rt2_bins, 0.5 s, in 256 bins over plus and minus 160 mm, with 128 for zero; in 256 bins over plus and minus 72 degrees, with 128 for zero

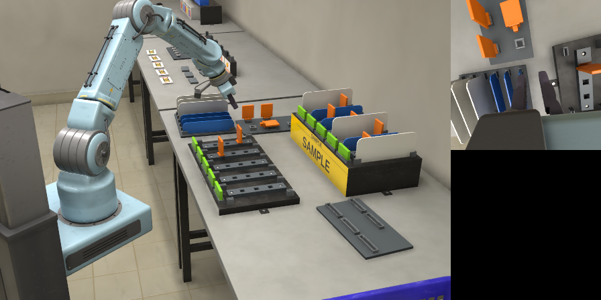R 693 53 119, 36 -26 -89, -57 -82 1, 20. Base. Camera -619 -1114 765, 67 61 -42, 67 -74 -1

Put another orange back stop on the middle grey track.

0 190 163 127 133 136 127 185 128 128 128
